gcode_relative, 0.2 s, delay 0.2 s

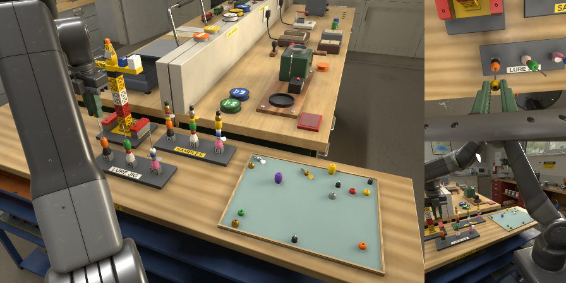R 389 491 191, 0 0 -100, 24 -97 0, 15. Base. Camera -19 -256 624, 64 50 -58, 60 -80 -3

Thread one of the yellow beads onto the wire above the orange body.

G91 G1 X0.2 Y-0.3 Z-15.5 A0.0 B0.0 C0.0 S10.5
